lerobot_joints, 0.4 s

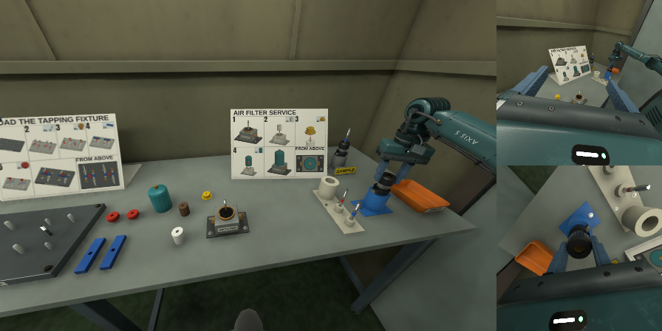R joints 89 55 -75 66 -96 103 -152, 536 -438 130, 0 0 -100, 30 95 0, 42. L joints 13 53 63 142 -65 80 3, 278 279 384, 74 -67 -7, -68 -73 -12, 110. Torso joints 379. Base. Head 0 33. Camera 118 0 448, 84 0 -54, 0 -100 0
{"right_j1.pos": 88.7, "right_j2.pos": 54.9, "right_j3.pos": -74.8, "right_j4.pos": 65.9, "right_j5.pos": -96.3, "right_j6.pos": 102.7, "right_j7.pos": -152.3, "right_grip.pos": 38, "left_j1.pos": 13.1, "left_j2.pos": 52.7, "left_j3.pos": 63.0, "left_j4.pos": 141.5, "left_j5.pos": -65.4, "left_j6.pos": 79.9, "left_j7.pos": 3.1, "left_grip.pos": 100, "t1.pos": 379.4, "forward.pos": 0.0, "left.pos": 0.0, "turn_left.pos": 0.0, "pan.pos": 0.1, "tilt.pos": 32.9}

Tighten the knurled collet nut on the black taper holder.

{"right_j1.pos": 88.4, "right_j2.pos": 55.0, "right_j3.pos": -74.1, "right_j4.pos": 66.2, "right_j5.pos": -96.5, "right_j6.pos": 102.8, "right_j7.pos": -101.8, "right_grip.pos": 29, "left_j1.pos": 13.2, "left_j2.pos": 52.9, "left_j3.pos": 62.9, "left_j4.pos": 141.4, "left_j5.pos": -65.4, "left_j6.pos": 79.8, "left_j7.pos": 3.2, "left_grip.pos": 100, "t1.pos": 378.4, "forward.pos": -0.2, "left.pos": -0.2, "turn_left.pos": 0.0, "pan.pos": 0.1, "tilt.pos": 32.9}
